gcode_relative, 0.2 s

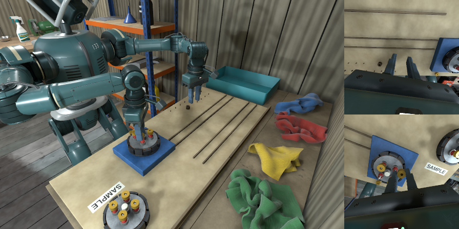R 506 -51 148, 1 0 -100, 56 -83 0, 22. L 522 247 163, 1 -1 -100, -20 -98 1, 28. Base. Camera 917 -359 567, -54 63 -56, 76 65 -1

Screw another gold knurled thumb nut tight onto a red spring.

T1 G91 G1 X-13.4 Y11.2 Z-7.5 A0.1 B0.0 C6.5 S0.0
